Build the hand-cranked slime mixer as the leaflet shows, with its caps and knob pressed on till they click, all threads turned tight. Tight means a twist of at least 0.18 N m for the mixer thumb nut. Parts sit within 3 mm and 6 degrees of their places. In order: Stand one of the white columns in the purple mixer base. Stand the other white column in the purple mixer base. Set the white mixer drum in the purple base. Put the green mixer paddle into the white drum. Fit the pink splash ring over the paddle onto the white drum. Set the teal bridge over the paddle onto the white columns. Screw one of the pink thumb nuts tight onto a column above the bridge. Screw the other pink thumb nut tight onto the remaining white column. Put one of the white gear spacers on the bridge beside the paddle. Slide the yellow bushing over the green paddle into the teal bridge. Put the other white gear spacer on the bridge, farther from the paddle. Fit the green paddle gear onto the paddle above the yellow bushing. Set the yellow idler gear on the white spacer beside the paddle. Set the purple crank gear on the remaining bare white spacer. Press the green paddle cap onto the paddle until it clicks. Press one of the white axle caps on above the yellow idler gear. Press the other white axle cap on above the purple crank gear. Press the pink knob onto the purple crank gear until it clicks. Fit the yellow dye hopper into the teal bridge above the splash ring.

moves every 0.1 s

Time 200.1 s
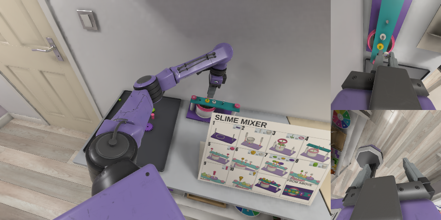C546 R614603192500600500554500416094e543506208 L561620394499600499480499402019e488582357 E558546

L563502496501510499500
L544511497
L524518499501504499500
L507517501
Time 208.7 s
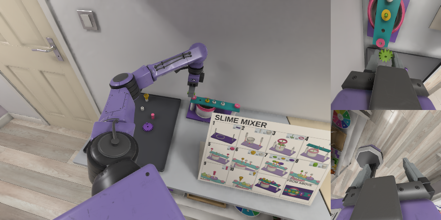C546 R614603192500600500554500416094e543506208 L537622400500600499479499402039e466581358 E558546

L563492495501484500500e561500498
L556497496501486500500e555500494
L538508498501491500500
L521515499
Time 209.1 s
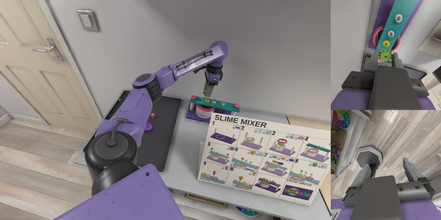C546 R614603192500600500554500416094e543506209 L555620399499600499494499400039e485581357 E558546

L506515500
L500509501500499499500
hold
hold
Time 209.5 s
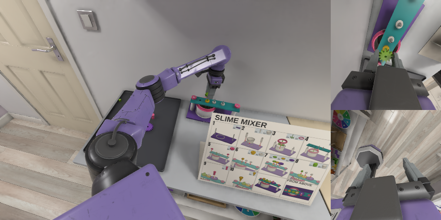C546 R614603192500600500554500416094e544506208 L558625399500600500497500400039e487582357 E558546

hold
L500505499
L500511499
L500513500
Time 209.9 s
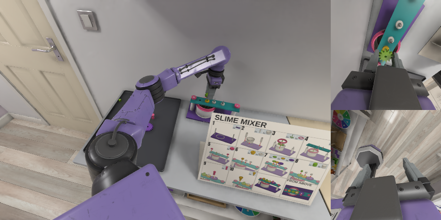C546 R614603192500600500554500416094e543506208 L558626399500600500497500400039e486582357 E558546

L500512500
L500509500
L500507499
L500506500
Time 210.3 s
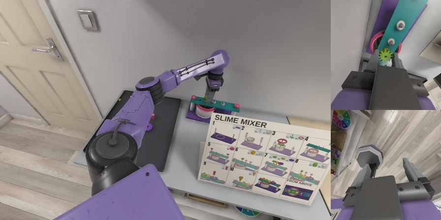C546 R614603192500600500554500416094e543506208 L558629399500600500497500400039e486583357 E558546

L500505500
L500506500
L500506500
L500507500
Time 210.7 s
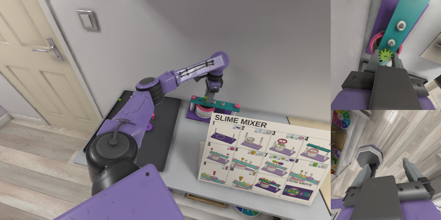C546 R614603192500600500554500416094e543506208 L558631399500600500497500400039e486584357 E558546

L500507500
hold
hold
hold
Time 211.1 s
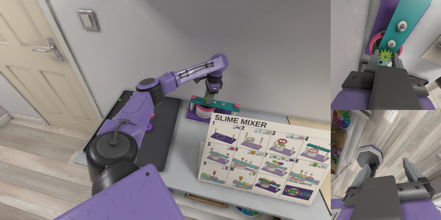C546 R614603192500600500554500416094e543506208 L558633399500600500497500400039e486585357 E558546

hold
L500501500500500500513
hold
hold
hold
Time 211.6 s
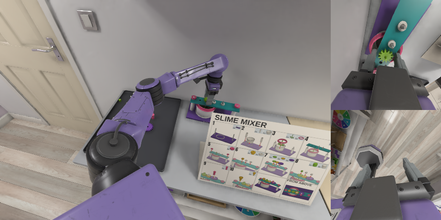C546 R614603192500600500554500416094e543506208 L558633399500600500497500400052e486585357 E558546

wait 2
L499490500
L497482499e497496501
L484475496500501500500e482494504
L468476492500502500500e464493506
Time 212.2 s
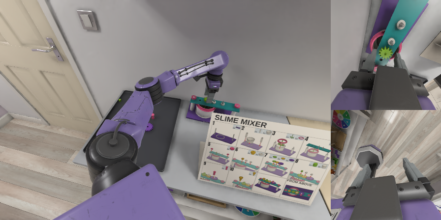C546 R614603192500600500554500416094e543506208 L557629399500600500497500400052e484584357 E558546

L449483489500503500500e444493506
L438490487500503500505e433493502
L431498485499503500500
L430502484499503501500
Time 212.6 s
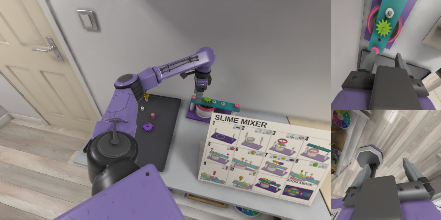C546 R614603192500600500554500416094e543506208 L542625395500600501494501400057e464581358 E558546

L430507484499503501500
L431510484499504501500
L431513484
L431514484499504500500
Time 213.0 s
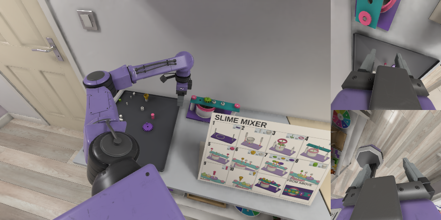C546 R614603192500600500554500416094e543506208 L517627390500600501490501401057e441574352 E558546

L431515484
L431515484499504500500e451470462
L431514484499503501500
L431514484499504501500
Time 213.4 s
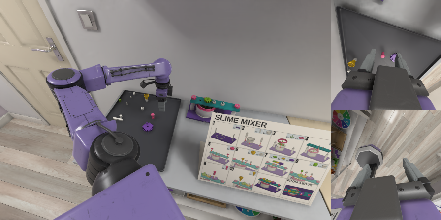C546 R614603192500600500554500416094e543506208 L497632385500600500487500401057e424565339 E558546

L431514485
L432514485500503500500
L431514485500503500500
L432514484500504500500
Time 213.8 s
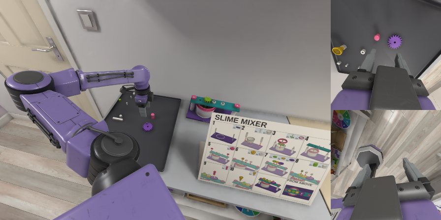C546 R614603192500600500554500416094e543506208 L471637379500600500483500402057e412559324 E558546

L432514484
L432514484499503500500
L432514485499503500500
L432514485500504501500
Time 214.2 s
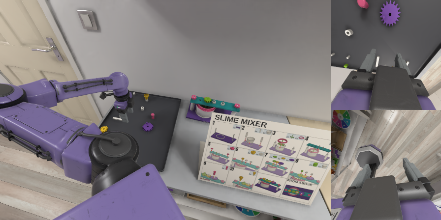C546 R614603192500600500554500416094e543506208 L449641374501600500479500402057e405558308 E558546

L432514485500504501500
L433515485500503501500e494493467
L437517486500503500500e503475482
L445520487e509466496
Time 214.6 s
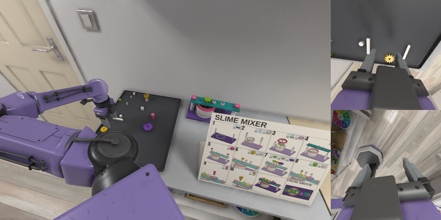C546 R614603192500600500554500416094e544506209 L427647369500600500475500403057e403557297 E558546

L462522491500502501500e508476505
L479522496
L493516499
hold
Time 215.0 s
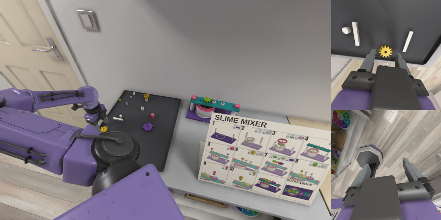C546 R614603192500600500554500416094e543506208 L417654367500600500473500404057e404551299 E558546

hold
hold
hold
hold
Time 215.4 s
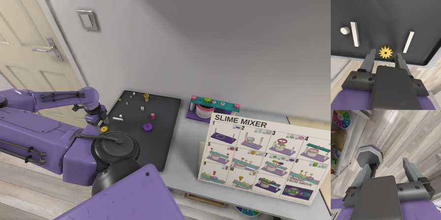C546 R614603192500600500554500416094e543506209 L417654367500600500473500404057e404552299 E558546

L500505500e501499503
L500509500e502498507
L500513500e503498511
L500512500e503497510
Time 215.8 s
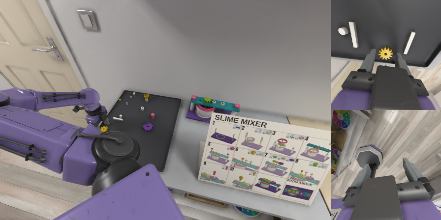C546 R614603192500600500554500416094e543506208 L417657367500600500473500404057e405551301 E558546

L500509500e503498508
hold
hold
L500500500500500500470
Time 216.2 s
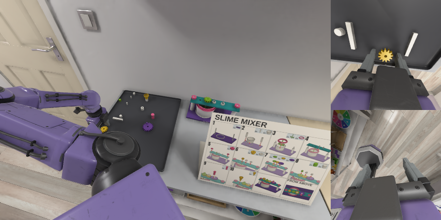C546 R614603192500600500554500416094e543506208 L417659367500600500473500404057e406550303 E558546

hold
hold
hold
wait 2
L502491500
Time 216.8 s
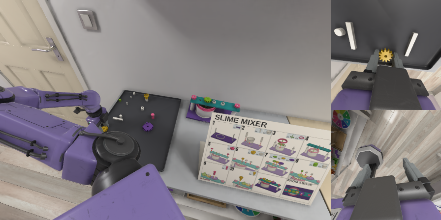C546 R614603192500600500554500416094e543506208 L417659367500600500473500404039e406551303 E558546

L508482501
L524476504
L543476508
L558479511
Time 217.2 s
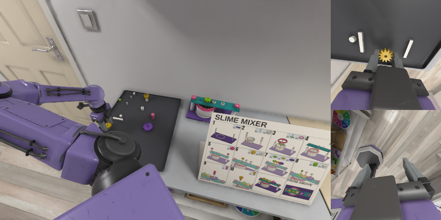C546 R614603192500600500554500416094e543506209 L426651369499600500473500404039e407547303 E558546

L566482513
L570483513500501499500
L571483513
L571482513
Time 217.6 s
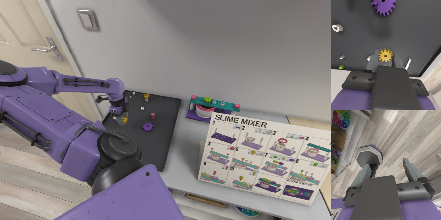C546 R614603192500600500554500416094e543506208 L448646373500600500473500404039e411544312 E558546

L570482513
L570482513
L570482513
L571482513
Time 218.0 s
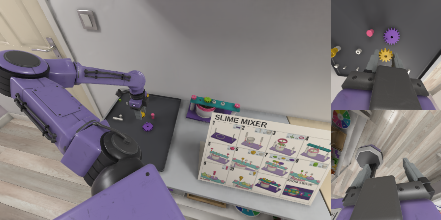C546 R614603192500600500554500416094e543506208 L471640377500600500473500404039e417545324 E558546

L571482513
L571482513500501500500
L570483513
L570483513e531550542
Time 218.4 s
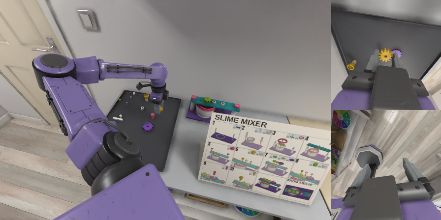C546 R614603192500600500554500416094e543506208 L495634382499600500472499404039e425554338 E558546

L570483513e535560540
L570482513
Re500500501 L570482514e555552533
L571482513e563540529
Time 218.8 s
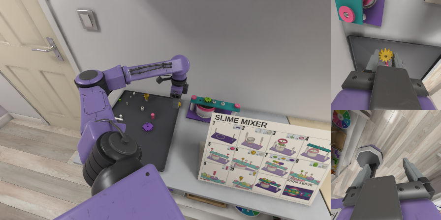C546 R614603192500600500554500416094e543506208 L517628387500600499472499404039e439573351 E558546

L572482513501501500500
L572482513
L571484513
L571486513e577509505
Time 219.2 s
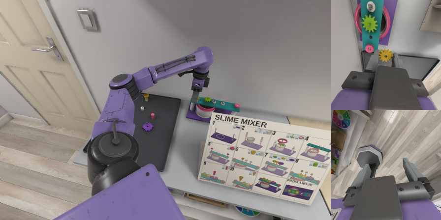C546 R614603192500600500554500416094e543506209 L541622391499600499471499404039e463581358 E558546

L570489513e577505498
L568494513e577503491
L562500512
L543510509
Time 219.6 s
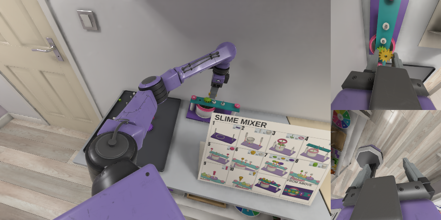C546 R614603192500600500554500416094e543506209 L563621395499600499471498404039e489582356 E558546

L523517505
L506516503
L499510502501501499500
hold
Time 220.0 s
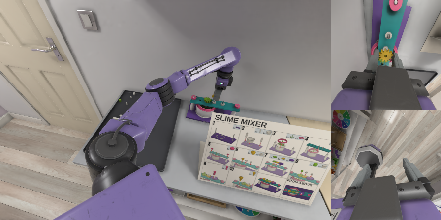C546 R614603192500600500554500416094e544506209 L567625396500600500471500404039e496583354 E558546

hold
hold
L500500500
L500502500
